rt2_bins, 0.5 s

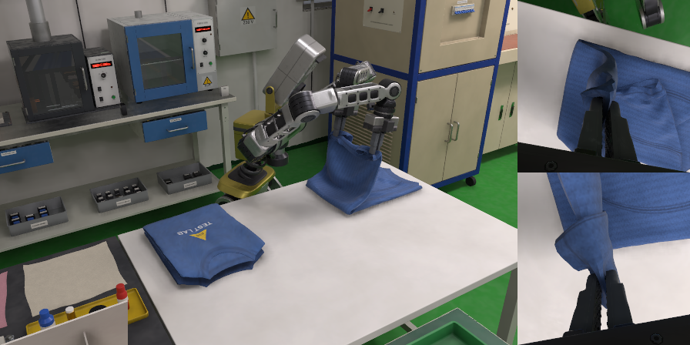R 464 -118 207, -11 -18 -98, 51 83 -21, 8. L 296 -18 208, -10 -17 -98, 51 84 -20, 5. Base. Camera 852 -1609 854, -44 79 -43, 88 48 -3

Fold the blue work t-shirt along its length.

0 122 111 128 129 127 119 240 126 118 128 127 128 119 244 130 128 135
